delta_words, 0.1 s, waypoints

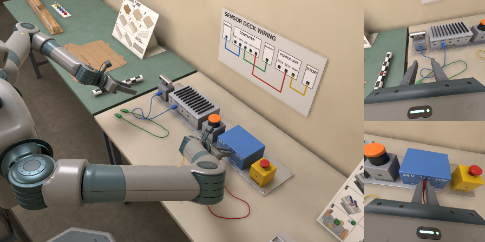R 188 1037 926, 62 64 45, 59 0 -81, 11. L -252 934 1247, 62 65 45, 59 0 -81, 45. Base. Camera 1100, 0 68 74, 100 1 0

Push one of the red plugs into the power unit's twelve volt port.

R right 2 down 2 tipright 1 close 11 L right 2 down 1 away 1 tipaway 0
